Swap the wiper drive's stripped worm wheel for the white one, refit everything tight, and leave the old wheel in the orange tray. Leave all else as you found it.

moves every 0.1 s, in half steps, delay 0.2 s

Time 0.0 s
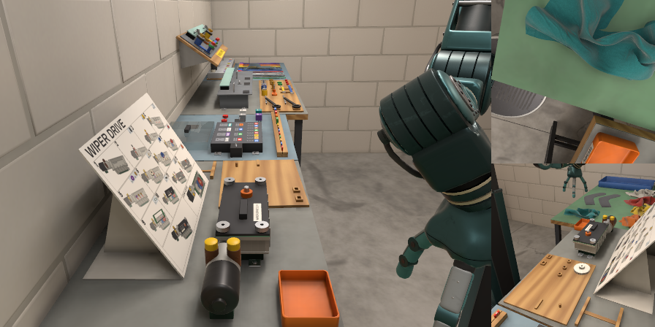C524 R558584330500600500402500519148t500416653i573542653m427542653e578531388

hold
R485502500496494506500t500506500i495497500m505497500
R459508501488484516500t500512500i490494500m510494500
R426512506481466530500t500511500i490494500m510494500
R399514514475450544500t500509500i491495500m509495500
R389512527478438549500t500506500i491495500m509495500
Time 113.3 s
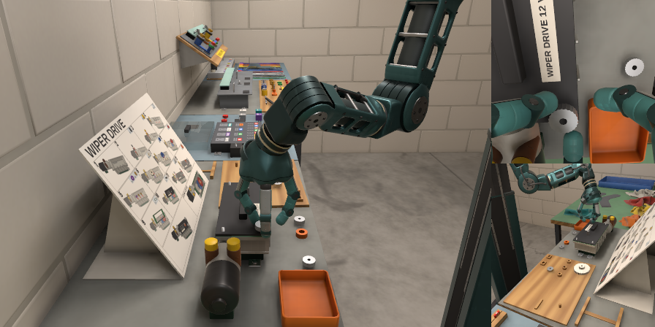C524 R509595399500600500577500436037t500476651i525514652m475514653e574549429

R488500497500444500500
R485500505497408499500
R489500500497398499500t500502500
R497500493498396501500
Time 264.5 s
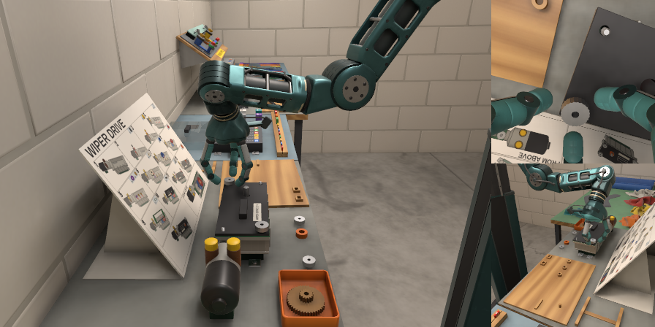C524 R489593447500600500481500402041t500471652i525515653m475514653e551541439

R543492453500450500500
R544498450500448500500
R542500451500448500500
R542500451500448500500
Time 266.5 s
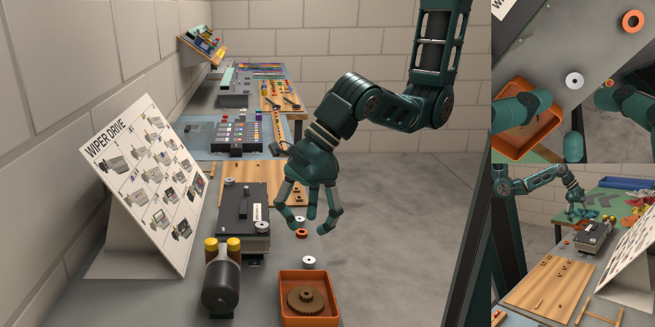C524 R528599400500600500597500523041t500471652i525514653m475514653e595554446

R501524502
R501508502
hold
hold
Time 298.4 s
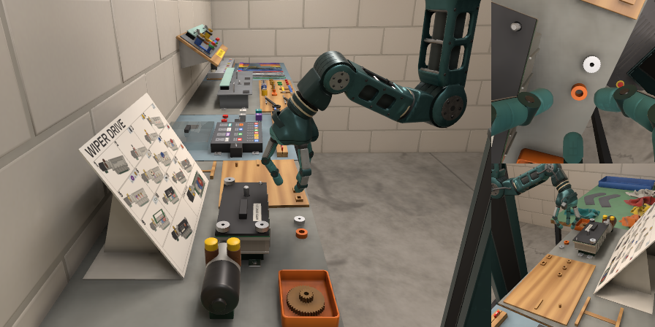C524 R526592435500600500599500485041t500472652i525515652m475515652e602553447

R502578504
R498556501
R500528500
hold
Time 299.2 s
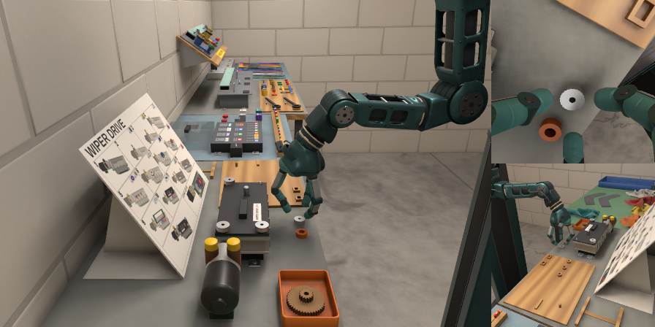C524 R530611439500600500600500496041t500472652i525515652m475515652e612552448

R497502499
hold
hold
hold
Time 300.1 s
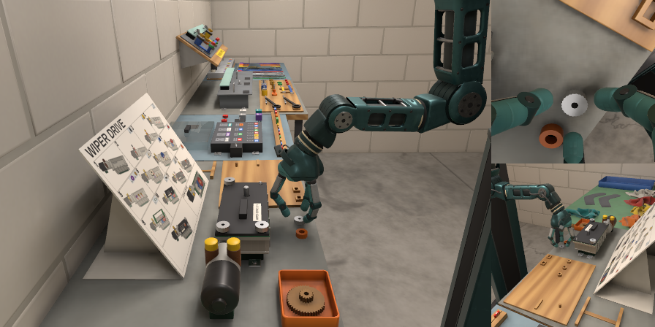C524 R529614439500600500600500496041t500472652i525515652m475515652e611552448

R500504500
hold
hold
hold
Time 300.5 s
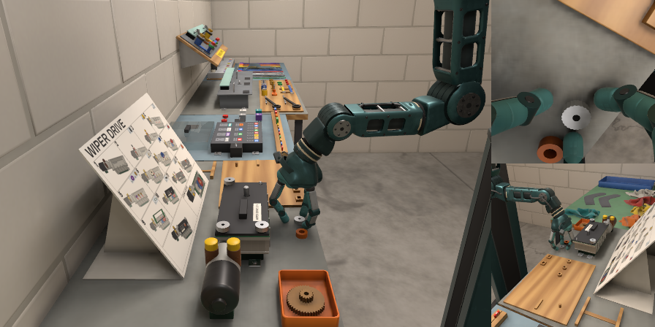C524 R529618439500600500600500496041t500472652i525515652m475515652e611552448

hold
Rt500505500i497498500m503498500
hold
Rt500505500i497498500m503498500
Rt500505500i497498500m503498500
Rt500504500i497498500m503498500
Rt500505500i497498500m503498500
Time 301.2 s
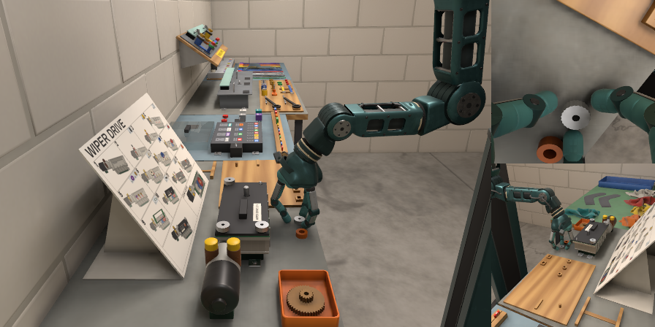C524 R529618439500600500600500496034t500477652i523513652m477513652e611552448

Rt500505500i497498500m503498500
Rt500505500i497498500m503498500
Rt500505500i497498500m504498500
Rt500499500i496498500m499500500
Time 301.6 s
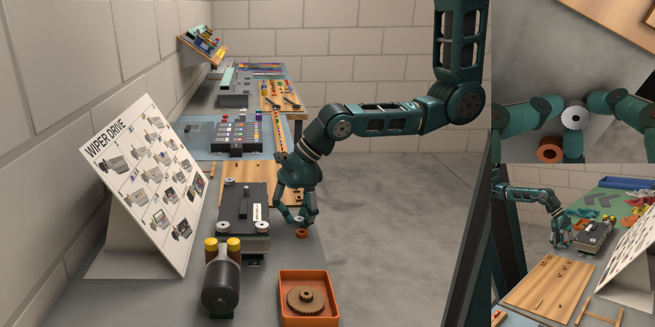C524 R529618439500600500600500496025t500482652i519511652m481511652e611552448

Rt500503498i497498498m504498498
Rt500508496i491495495m510494495
Rt500510495i490494494m512493494
Rt500509496
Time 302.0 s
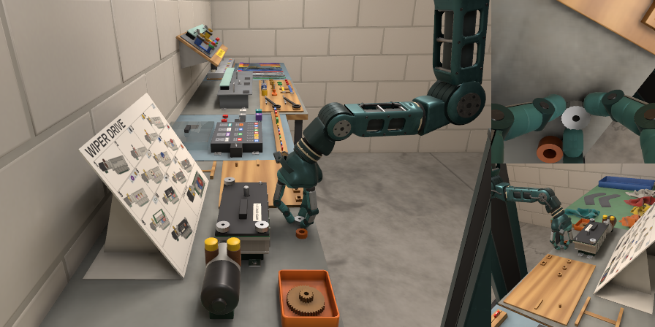C524 R529618439500600500600500496021t500484652i517510652m481511652e611552448

R500488500i491495496
R500466500500502500500
R500438500
R500412500
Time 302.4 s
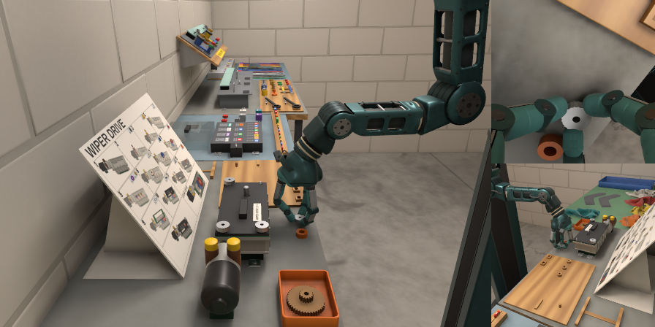C524 R529616439500600500600500496019t500486652i516509651m482510652e611552448

R485402505500504500500t500509496i489494495m513492494
R457408512500510500500t500510495i488493494m514491493
R429434523500516500500t500511495i486493493m516490492
R408468530501518497500t500512494m516490491
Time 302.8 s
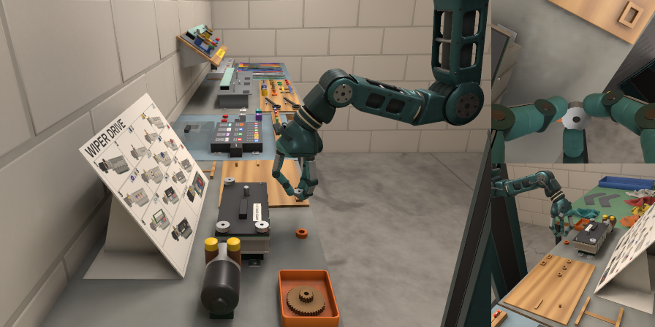C524 R525595440499600500600501492019t500486652i516509651m482510652e606553447

R414494529501516497500
R437504521500512500500
R466506513
R489502505
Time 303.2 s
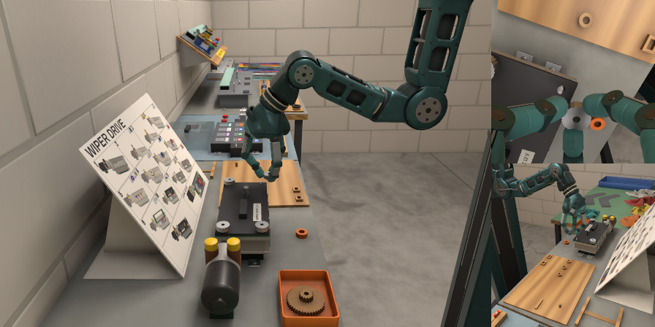C524 R508592446501600500598499480019t500486652i516509651m482510652e588553445

R498500501501500502500
hold
R499500498
R499504498
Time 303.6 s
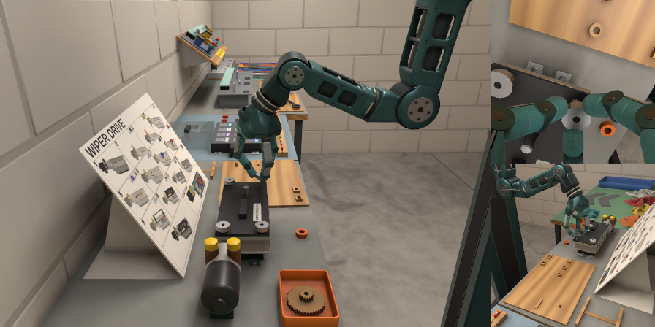C524 R506592447500600500598500479019t500486652i516509651m482510652e587553445

R500508500
R500512500
R500510500
R500508500
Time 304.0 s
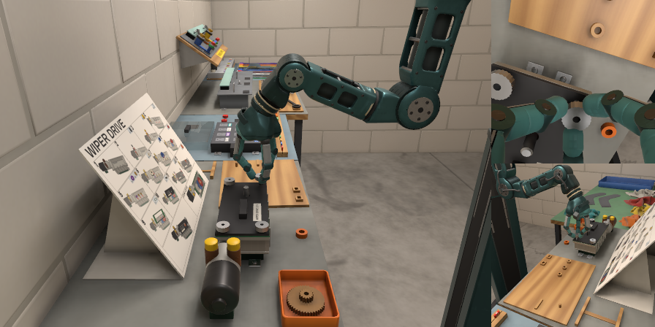C524 R506593446500600500598500480019t500486652i516509651m482510652e587553445

R500506500
R500504500500520500500i485493493m516490492
R502504499500558500500i485493492m515490492
R502504499500584500500
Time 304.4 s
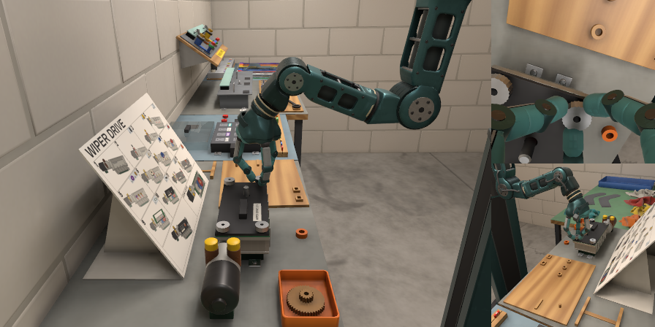C524 R506595447500600500597500474019t500486652i516509651m482510651e587553445

R502504499500592500500i485493492m515490492
R502504499502594499500i485493493m515490492
R502502499501594497500i485493493m515490492
R499502498501596497500i485493493m515490492
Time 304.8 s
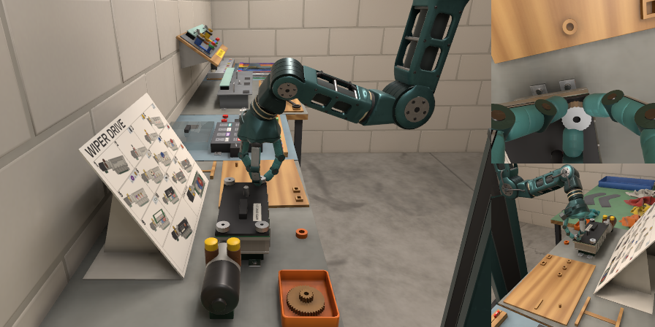C524 R506595447499600500569500427019t500486652i516509651m482510651e583553444

R499504498502596499500i485493492m515490492
R499500498500574500500i485493492m515490492
R499496498500536500500i485493492m515490492
R497496499i485493492m515490492
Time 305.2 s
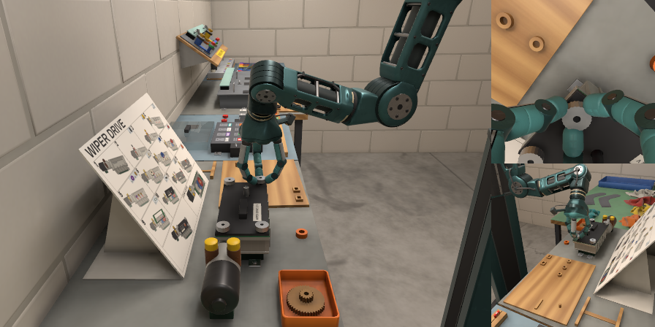C524 R507595447500600500508500400019t500486652i516509651m483510651e573551441

Ri485493492m515490492
R497496499i485493492m515490492
Ri485493492m515490492
Ri485493492m515490492
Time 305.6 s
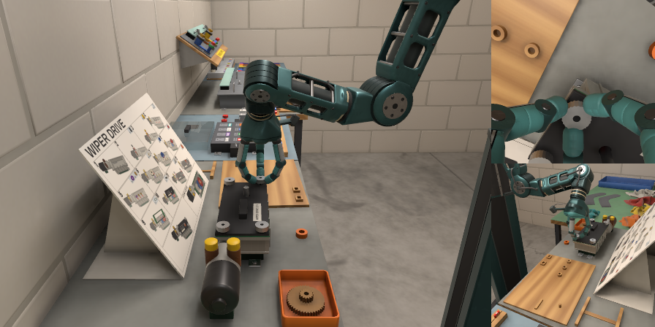C524 R507595447500600500499500400019t500486652i516509651m482510651e571550441

Rt500506498i492496497m508495497
Rt500499500i499500500m501500500
Ri501500500m499500500
Rt500499499i501501499m499501499
Rt500499499i501501499m498501499
Rt500498500i502501500m498501500
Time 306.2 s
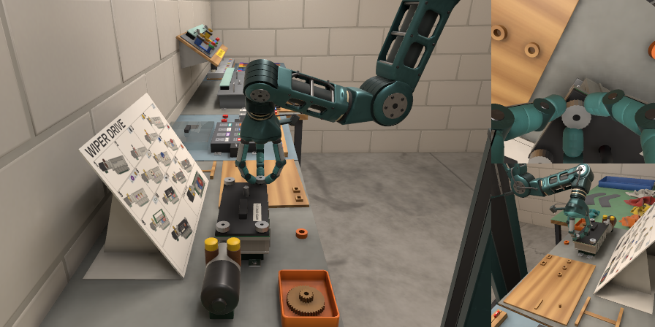C524 R507594447500600500499500400022t500484652i518510652m481511652e570550441

Rt500488500i507504500m492504501
Ri509505500m494504501
Rt500492500i505503500m496502500
Ri501500500
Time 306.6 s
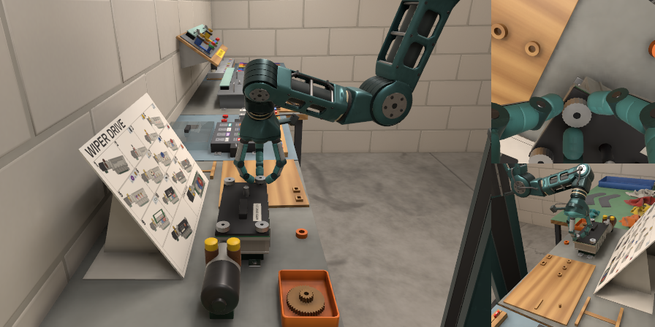C524 R507594447500600500499500400034t500476652i523513652m477513652e570550441

R500500500500482500500m501500500
R499498498500446500500
R499498498500420500500
R499498498500412500500
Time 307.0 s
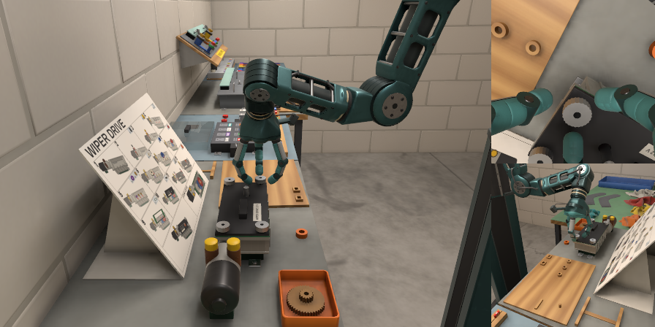C524 R506594447500600500504500400041t500471652i525515652m475515652e571550441

R512500503500412500500
R533504510500412500500
R530504519498412501500
R504502533498408501500
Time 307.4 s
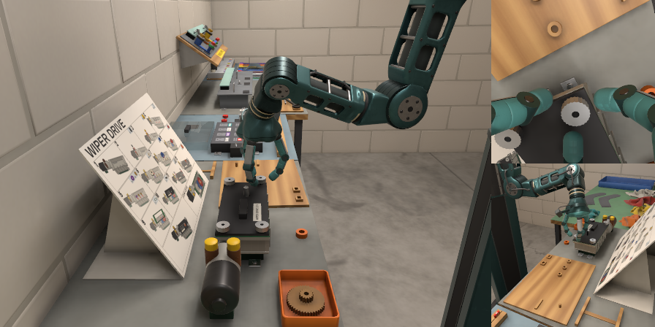C524 R508594447501600500568500427041t500471652i525514652m475514652e585553444

R484500529501448502500
R489500505501522502500
R493500488500576500500
R488500488501596502500
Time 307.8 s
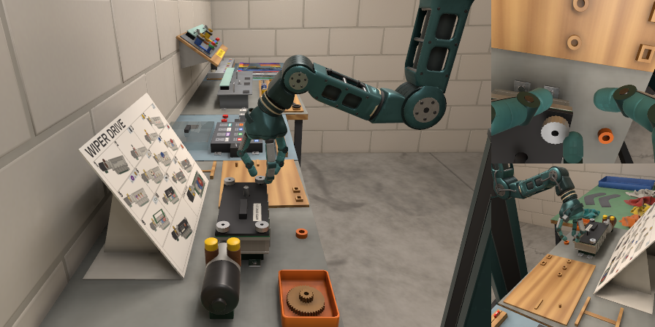C524 R510594452500600500594500466042t500471652i525514652m474515653e590553445

R486500498503600501500
R492500508502600499500m505497499
R502500514502600499500m506496499
R514500518502600499500m507496498
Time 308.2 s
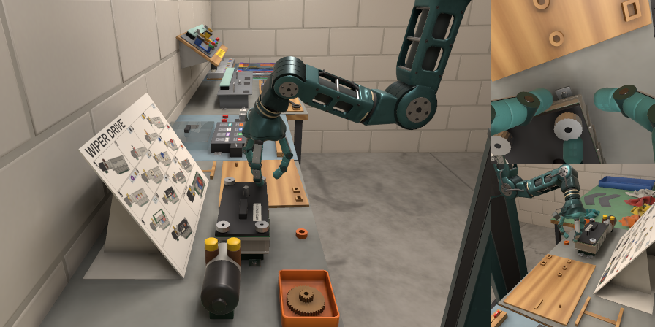C524 R508595450500600499551499414044t500471652i525514652m471517653e580552443

R506498515m508495498
R479500507501482497500m509495498
R471500489501424497500m508496498
R488498464502406499500m502499499
